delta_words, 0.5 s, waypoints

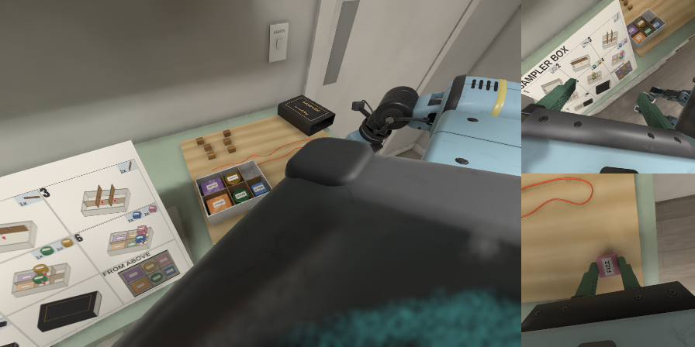R 265 429 439, -14 96 25, 87 0 50, 36. L -284 143 -26, -2 80 61, 90 28 -34, 110. Base. Head -49 49. Camera 1375, 0 76 66, 100 0 0

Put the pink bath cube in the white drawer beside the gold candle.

R left 29 up 57 away 6 ccw 8 close 4 L right 0 B500500500
